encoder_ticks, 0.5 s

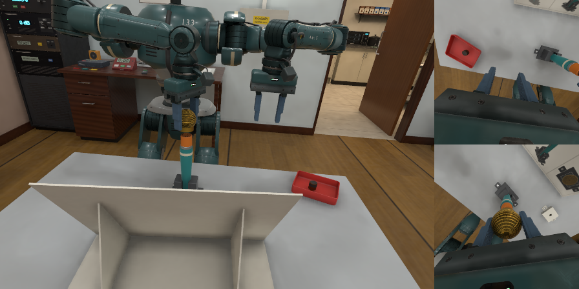R joints 100 -4 -97 83 -79 83 -155, 400 107 246, 0 1 -100, 86 -51 -1, 53. L joints 106 75 -100 120 97 -92 45, 374 325 270, 0 -1 -100, 0 -100 1, 46. Torso joints 411. Base. Camera 1036 227 506, -89 -5 -45, -8 100 5
3181,2008,941,2988,1145,2992,288,53,3259,2902,907,3411,3150,998,2556,46,411,0,0,2048

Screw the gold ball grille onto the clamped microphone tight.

3169,2008,932,2992,1134,2981,285,44,3259,2901,907,3411,3150,997,2557,46,411,0,0,2048
